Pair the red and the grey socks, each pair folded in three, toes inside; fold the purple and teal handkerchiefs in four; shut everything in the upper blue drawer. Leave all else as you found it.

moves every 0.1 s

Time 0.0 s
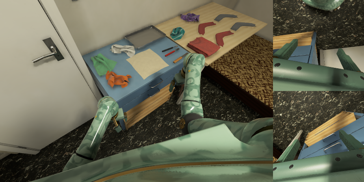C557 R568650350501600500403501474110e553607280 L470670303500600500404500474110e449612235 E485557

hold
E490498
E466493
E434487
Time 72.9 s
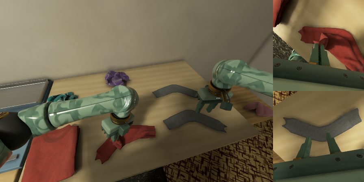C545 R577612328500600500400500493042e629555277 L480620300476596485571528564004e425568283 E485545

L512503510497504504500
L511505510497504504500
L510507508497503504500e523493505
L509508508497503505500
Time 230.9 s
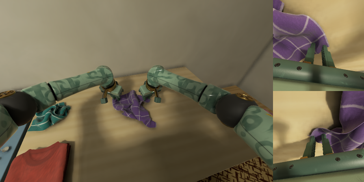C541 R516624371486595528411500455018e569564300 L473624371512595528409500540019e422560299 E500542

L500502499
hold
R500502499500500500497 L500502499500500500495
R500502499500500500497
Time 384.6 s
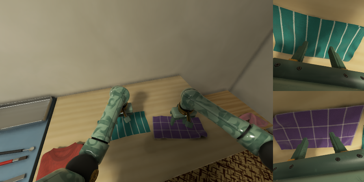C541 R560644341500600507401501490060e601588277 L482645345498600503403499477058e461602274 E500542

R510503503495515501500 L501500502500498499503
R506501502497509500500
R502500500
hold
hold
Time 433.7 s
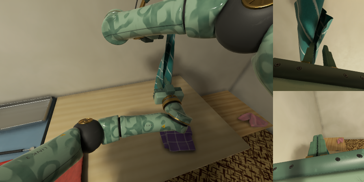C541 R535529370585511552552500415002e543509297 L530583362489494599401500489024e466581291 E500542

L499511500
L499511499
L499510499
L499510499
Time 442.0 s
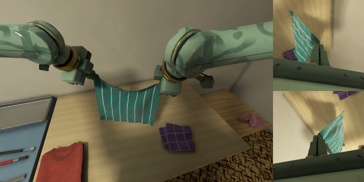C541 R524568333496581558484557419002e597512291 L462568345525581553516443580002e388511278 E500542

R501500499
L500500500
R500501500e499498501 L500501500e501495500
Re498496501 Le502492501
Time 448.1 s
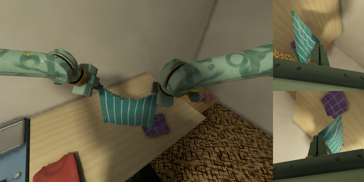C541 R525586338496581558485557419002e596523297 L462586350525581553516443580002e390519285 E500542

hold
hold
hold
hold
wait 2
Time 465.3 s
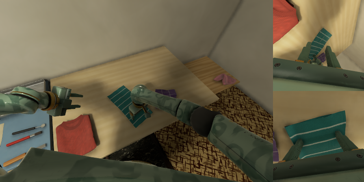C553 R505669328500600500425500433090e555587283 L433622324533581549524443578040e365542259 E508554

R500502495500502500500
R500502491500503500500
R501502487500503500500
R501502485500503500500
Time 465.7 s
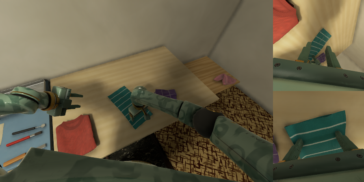C553 R505669325500600501423500436090e558588282 L433622324533581549524443578040e365542258 E508554

R501502485500504500500
R501502484499504500500e509502498
R501502482499504499500
R501502482500505499500
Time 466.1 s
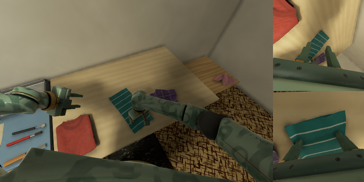C553 R505669319500600501419500441090e562590281 L433622324533581549524443578040e365542258 E508554

R501502481500505500500
R501502480499504500500
R501502480499504499500
R501502481500505499500
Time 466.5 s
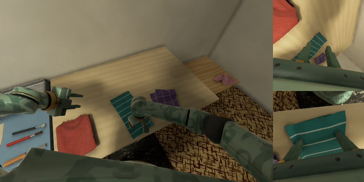C553 R505669311500600501416500446090e566592279 L433622324533581549524443578040e365542259 E508554

R501502481500505500500
R501502481499505500500
R501502482499504499500
R501502483499504499500
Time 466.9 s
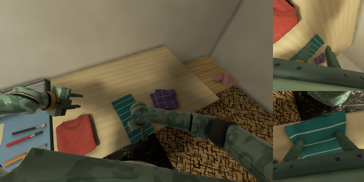C553 R505669304500600501412500452090e569594277 L433622324533581549524443578040e365542259 E508554

R501502484500504500500
R501502485500504500500
R501502486
R501502488499502499500
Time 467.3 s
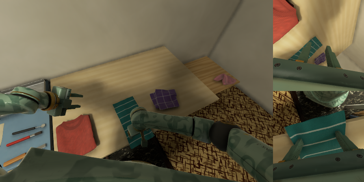C553 R505669298500600501410500457090e571595274 L433622324533581549524443578040e365542259 E508554

R501502493499502499500
R501502497
R501502498500500500500
hold
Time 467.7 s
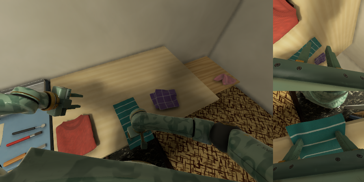C553 R505669296500600500409500459090e572596274 L433622324533581549524443578040e365542258 E508554

hold
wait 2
R501502497
R502502496
R503502495
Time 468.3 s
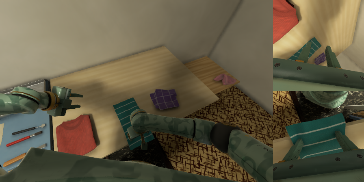C553 R505669295500600501409500458090e572596274 L433622324533581549524443578040e365542259 E508554

R503502495500499500500
R502497497
R501493498
R500489500
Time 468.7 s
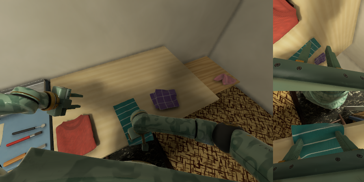C553 R506667294499600501409500458090e573596274 L433622324533581549524443578040e365542258 E508554

R501487501500500500490
R504482503502500501500
R507477507505500502481
R509474509507500503500
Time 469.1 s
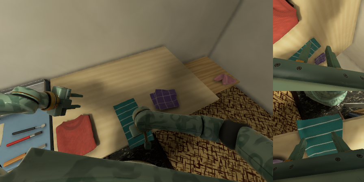C553 R508658296497600506409500458070e578593275 L433622324533581549524443578040e365542258 E508554

R509474508507500503490
R508474508507500503500
R508476508506500503500
R505485505
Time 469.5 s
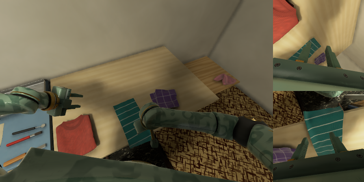C553 R512647300493598516409500458060e586589276 L433622324533581549524443578040e365542258 E508554

R502495502501500500500
hold
hold
hold
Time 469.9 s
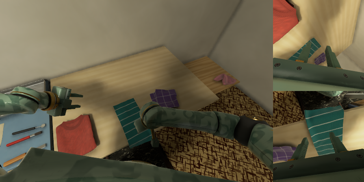C553 R512647300493598516409500458060e586589276 L433622324533581549524443578040e365542258 E508554

B498499501
B493495508
B485489519
B477483529
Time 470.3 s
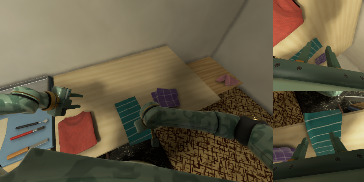C554 R512647300493599516409500458060e586589276 L434622323533581549524443578040e365542261 E508554

B470478537
B464474544
B460470550
B458468552
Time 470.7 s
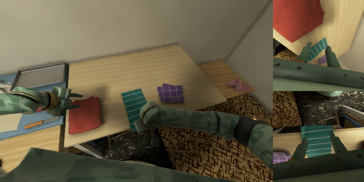C553 R512647300493598516409500458060e586589277 L434622324533581549524443578040e365542264 E508554

B458468553
B458469552
L500500500 B461471549
B466474543
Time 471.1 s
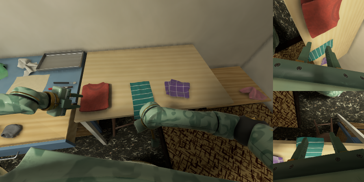C553 R512647300493598516409500458060e586589277 L433622324533581549524442578040e365542263 E508554

B471479535
B478485526
B487490517
B495496507
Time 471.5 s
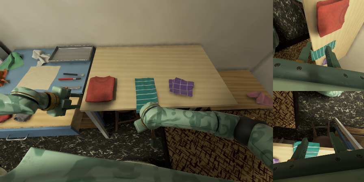C553 R512647301493598516409500458060e586589277 L433622324533581549524442578040e365542260 E508554

hold
hold
hold
hold
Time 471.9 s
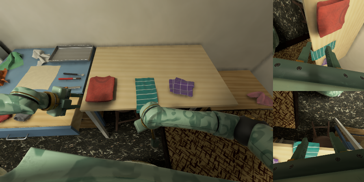C553 R512647300493598516409500458060e586589276 L433622324533581549524443578040e365542259 E508554

hold
hold
R500501500 L500501500
R500505499e500507499 L500505499e500505500
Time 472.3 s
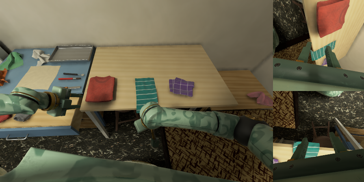C553 R512647300493598516409500458060e586589276 L433622324533581549524442578040e365542258 E508554

R500512499e500516499 L500513499e500513501
R500520500e500524499 L500520500e500519502
R500525501e500527498 L500525501e500522503
R500526500e500527499 L500526500e500522503
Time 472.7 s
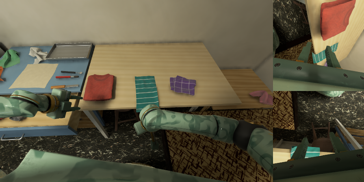C553 R511649298493598516409500458060e586590273 L433624321533581549524443578040e365541257 E508554

R500523499e500526500 L500522499e500521502
R500520499e500525501 L500519499e500519501
R500519500e501524501 L500519500e500518502
R500519500e500524500 L501519500e500518503
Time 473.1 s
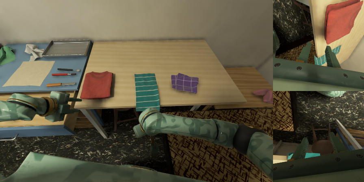C553 R511649295493598516409500458060e585592271 L433624319533581549524443578040e365541255 E508554

R500515500e500523501 L501515499e500515502
R500507500e501519502 L500507499e499508501
Le499500502
hold
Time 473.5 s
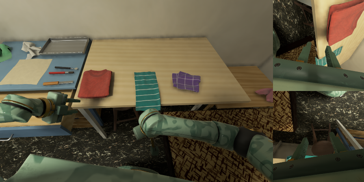C554 R511647293493598516409500458060e585594269 L432622316533581549524443578040e364539254 E508554

hold
hold
hold
E493500
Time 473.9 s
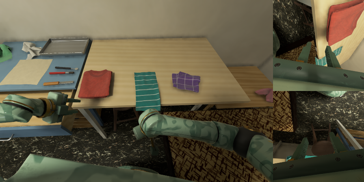C553 R511647294493598516409500457060e585594269 L432622317533581549524443578040e364539254 E508554

E477500
E466500
E469500
hold
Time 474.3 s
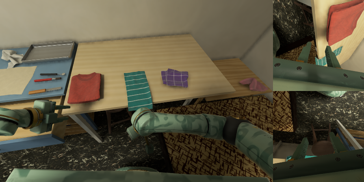C553 R503647294491598515415500447060e580594279 L422622308526581553514443581040e363539238 E501554

L500500500
hold
hold
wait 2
R503501502504497499500 L507503500502499500500
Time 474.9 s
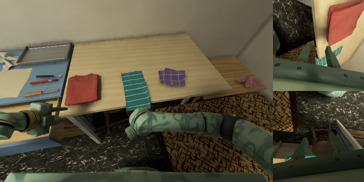C553 R502647294491598515416500445060e579594281 L421622307526581553513443581040e362539235 E500554

R505501505508494497500 L514506501505498500500
R507502507510493496500 L518507502506498500500
R507502508511493495500 L519507502506498500503
R508502508512492495500 L521508502507498500500
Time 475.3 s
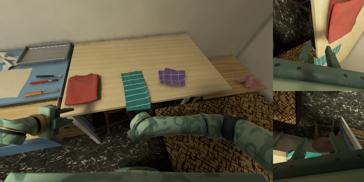C553 R504648297494596528422513438060e580594280 L428625307524576560511436576040e363548238 E500554

R508501509513491495497 L523509502508497500500
R508501510514490495500 L524510502508497500500
R508502510514490494500 L525510503508497500500
R508502509514490494500 L525509503509497500500
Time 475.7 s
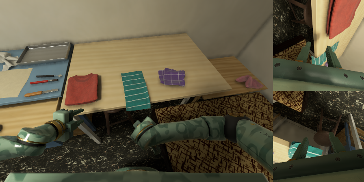C553 R508649301497589546434533432057e582594280 L439630309521568570508427568043e367563242 E500554

R509501509515490494500 L525509502509497500500
R508501509515490495500 L525510502509497500500
R508501509514490495500e505496505 L525510502508497500503
R508501509514490494497e504495506 L525510502508497500500e521533502
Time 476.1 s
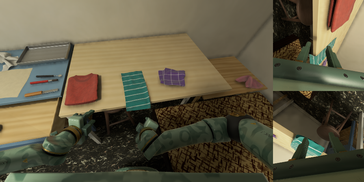C553 R511649306495577564448553433057e584592281 L450634310518558579504419558046e375579242 E500554

R507501509514490494500e503495504 L524509502509497500500
R507500509514490494500e503495503 L525508502509497500500
R508500508514490494500e504496503 L525509502508498500500
R508500509514490495500e503496503 L524510502508498500500
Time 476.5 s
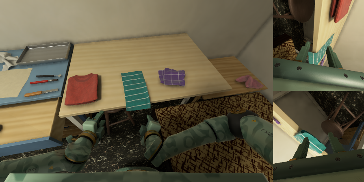C553 R515649309491562578464571439054e586590283 L461638311515547587502412547046e386592242 E500554

R507501509514490495500e502496504 L524510502508497500500
R506500508515490494500e501496504 L525509501509497499500
R506499508515490494497e500496503 L525509501509497500503
R507500508514490495500e502497500 L525509502508497500500
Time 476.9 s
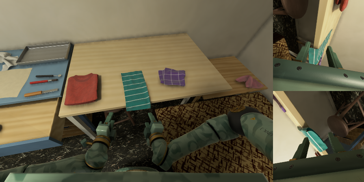C553 R517649313482544588480586453054e586588284 L471642312511535593500406535049e399603241 E500554

R507501507514490495500e506501496 L525509502508497500500
R506500507514490495500e508504493 L524509501508498500500
R506500506513491495500e508503493 L522508501508498500500
R506500505512492495500e507502494 L521507501507498499500
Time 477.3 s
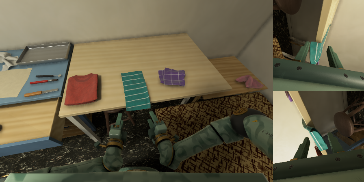C553 R520650316472527592493595470051e589589282 L482646313507523597499403523049e412610240 E500554

R505500505511492495500e507503494 L520507500506498499500
R504500504510492496500e507503494 L518507500506498500500
R504500503509494497500e506503494 L515505501505498500500
R502500502505497498500e503502496 L509503500503499500500
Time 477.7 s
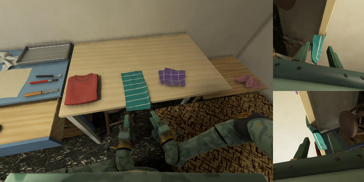C553 R522650318463515592501599485051e592590279 L490649313504514599497401514049e424613240 E500554

hold
hold
R500499500500500500500
hold
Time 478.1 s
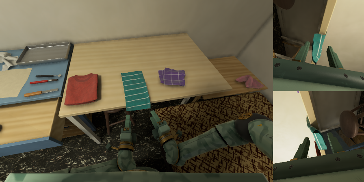C553 R522649319463514592502599486051e592590279 L490649313504513599497401513049e425613240 E500554

hold
R499500502502500500500 L500500505503500501506
R498500505504500501500e498505495 L500501511506500501510
R498500506505500501500 L500502513506500501500
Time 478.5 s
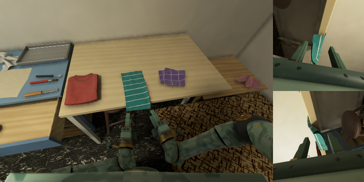C553 R522650320463510592501599490051e592591278 L491650316504508600498400508059e426613242 E500554

R499500506505500501500 L500502512506500501504
R498499506504500501500 L499502512507500501500
R498500506504500500500 L500501512506500501500
R498500508 L500500512504500501500
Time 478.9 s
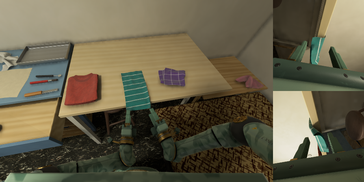C553 R521650323462504593501600496051e589593277 L490651321503498600500400498063e430613245 E500554

R497499509 L501500511
R497499510 L500500510
R497500510 L500499511
R497500510 L500499511
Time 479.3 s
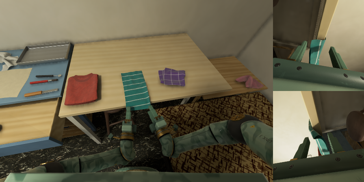C553 R520650327462504593501600496051e588593279 L491651326503498600500400498063e432613248 E500554

R496499510 L500500511
R496499510 L501500511
R497500509 L501499510
R498500505 L500499506
